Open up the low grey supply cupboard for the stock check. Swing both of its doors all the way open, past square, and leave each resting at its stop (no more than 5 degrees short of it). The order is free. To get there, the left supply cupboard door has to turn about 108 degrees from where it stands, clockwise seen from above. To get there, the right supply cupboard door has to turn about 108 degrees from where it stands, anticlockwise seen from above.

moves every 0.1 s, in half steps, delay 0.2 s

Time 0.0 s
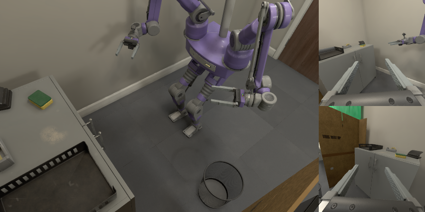C551 R457703498478507403402499522080e504617562 L567691424402507519519502598080e615608456

hold
R497502495502502499500 L490504498499498498500
R494504483504502498500 L473508495500496496500
R491508467507504497500 L448516489503492492500
R486514451511508495497 L425524482503488488500
R481518436514510493500 L408530477502486486500
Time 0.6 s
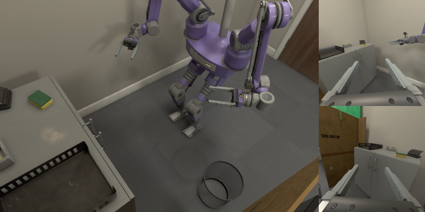C551 R456704495477510403403500523080e505616560 L561693423402510516516500599080e612608457

R477520427516510492490 L400532476501484484492
R477522422516510492500 L398532475501484484500
R476522421517512494491 L396534476501484484485
R476524421515512495500 L395536474501484484500
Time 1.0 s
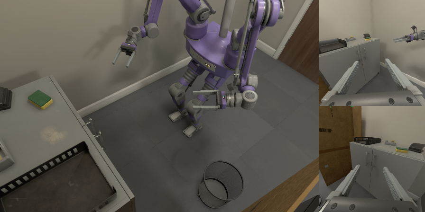C551 R452708480471522407405502530070e510614553 L541699418402521506506498600078e602607460

R475524423514510493490 L397536473500484487491
R475526423514510493500 L399534472500486487500
R474526421514510493491 L398536475502486486491
R474526421513508494500 L398536475502486486500
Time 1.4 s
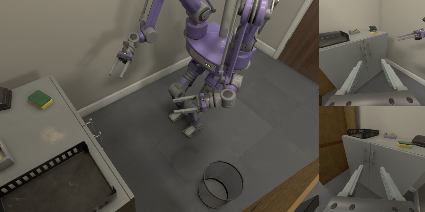C551 R446714463465534413408503538051e513615546 L519707412405531497495497600056e592609462

R473526424513508494493 L399536472500486487492
R474528426513508494500 L399538472500486487500
R474530426514508496500 L400538474501486488496
R472530427514508496500 L400538474501486488500
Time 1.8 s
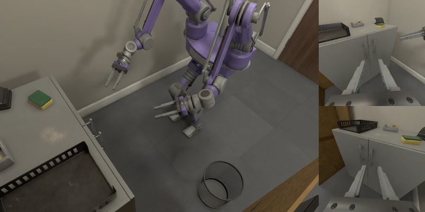C551 R441719446462544419410503544035e514619538 L497715407409540488486497599039e583613463

R472532427511510495500 L400540474501488488500
R471534428511510495500 L401542473501488488500
R471536428511508495500 L403542472501488488500
R470536430513508494500 L403542472500488487500
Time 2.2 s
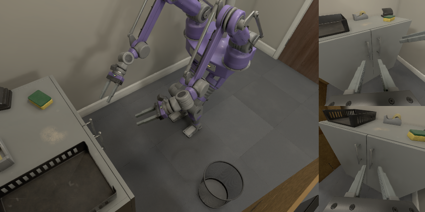C551 R435726430459552425413502549035e513628530 L476723401414548481477497597035e572621462

R469538433511508495500 L403544472500486487500
R469540439509506496500 L408546473501486488500
R470540446509506496500 L409550472503486488500
R473536455 L418550472501490488500
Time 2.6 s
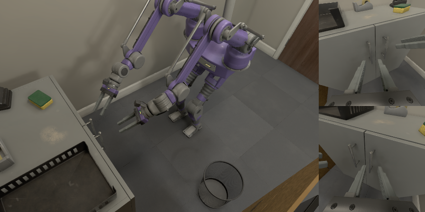C551 R428734416457560432416501554035e511641522 L455732395421556474468499595035e562634462

R479532464 L431546475501492493500
R482528471 L446540479
R484524475 L457534483499498498500
R485520478 L466530485
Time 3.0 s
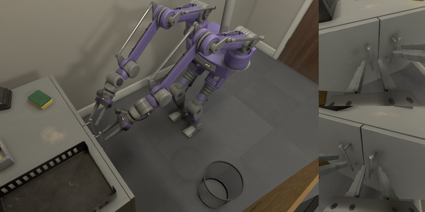C551 R423741408457562434417500555035e509655518 L439742390426561470462499593035e554650461

R487516482 L473524489
R492510488 L483514492
hold
R500502500 L500500500
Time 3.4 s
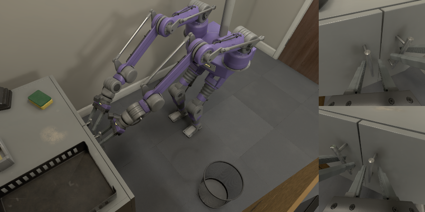C551 R421745404457562434417500555035e509664516 L434747387427561470462500592035e551661460

hold
R498500501500500500485 L500500500500500500485
R502500499 L502500499
R505500497 L505500497
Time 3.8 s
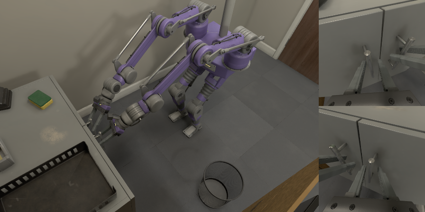C551 R421745404457562434417500555035e508664516 L433747387427561470462500592035e551661460

R507500497 L507500497
hold
hold
R500500500500500500473 L500500500500500500480
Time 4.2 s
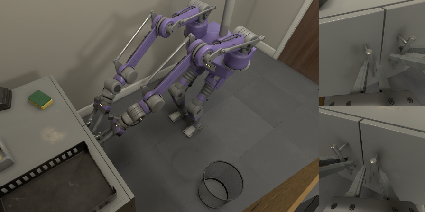C551 R422745403457562434417500555027e509664516 L434747387427561470462500592020e552660460

hold
hold
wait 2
R503500505 L504500505
R510500513 L513500509
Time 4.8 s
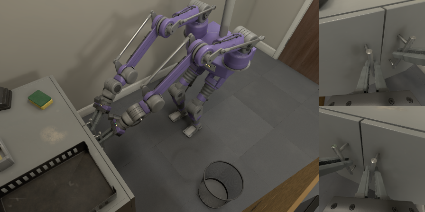C551 R422745403457562434417500555012e509664516 L434747387427561470462500592012e552660460

R519500522502498499500 L525500515
R529500533 L536500521500500500500
R536500545 L550500527500502500500
R545500558502498499500 L568500532
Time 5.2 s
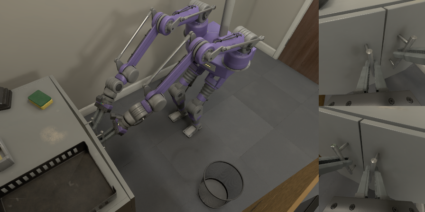C551 R425745407458562434416500554012e509658517 L439747389426561470462500593012e553655460

R552500573 L585502535501502497500
R553500585502498499500 L596502535
R550500592502498499500 L602502529501500497500
R545500596 L604502524501500497500
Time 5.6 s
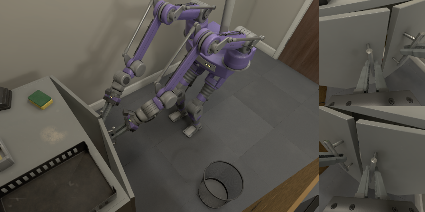C551 R436745421459562433414500552012e511643521 L455747396426561472465500594012e557643460

R538500599502500499500 L605502517501502497500
R530500603 L606502510501502497500
R525500605502500499500 L607502503501502497500
R517500607 L607502496
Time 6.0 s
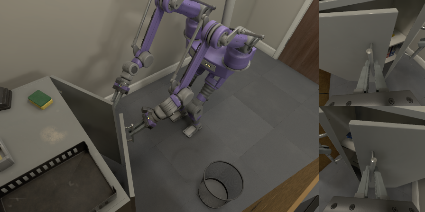C551 R445745441461563433413500550012e511632528 L477747400426562474467500594012e565633459

R508500607 L607502488501500497500
R502500607 L606502481501500497500
R494500609 L604502473501500497500
R487500610500506500500 L604502467501500497500
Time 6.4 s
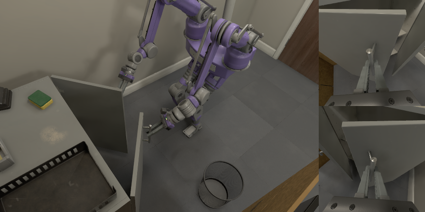C551 R449745464462563432413500549012e509626536 L500747399426562476469500595012e573629454

R478500609 L600502460501500497500
R470500607500506500500 L597502452501502497500
R462500604500506500500 L594502445
R457500602500508500500 L593502439500500500500
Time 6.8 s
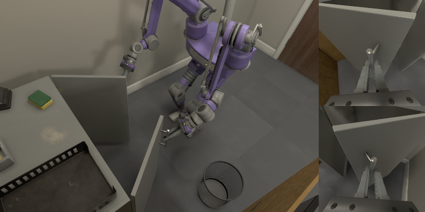C551 R447745486461563433413500550012e504624545 L521747392426563478472500596012e583628448

R449500599498508501500 L588502432
R443500595498508501500 L583502428499500498500
R438500593498508501500 L576502422
R431500590498508501500 L572502418500500500500
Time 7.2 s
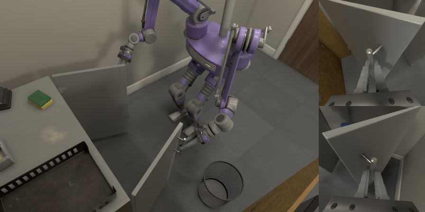C551 R439745508459562434415500553012e499624556 L540747379426564479473500596012e594630442

R425500586496510502500 L568502413500500500500
R421500581496510502500 L563502409500500500500
R419500573496510502500 L555502406500500500500
R418500565498510501500 L547502407500500500500
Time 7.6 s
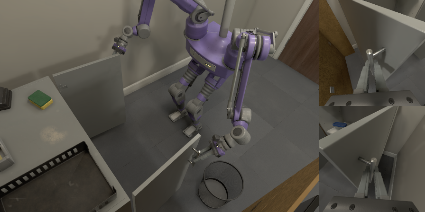C551 R425745526455561434417500556012e494626567 L555747362425564481476500597012e603635436

R422500554498510501500 L538502416499500498500
R430500544496508502500 L530502426
R441500534496508502500 L522502439500500500500
R448500526498508501500 L516502449500500500500
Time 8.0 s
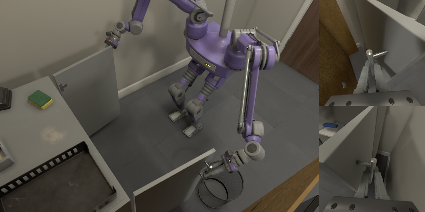C551 R410745539452560436420500560012e491630574 L564747345425564482477500597012e609644431

R460500519 L512502459
R467500513498504501500 L507502468
R479500508498504501500 L504502480
R489500501 L502502490500498500500
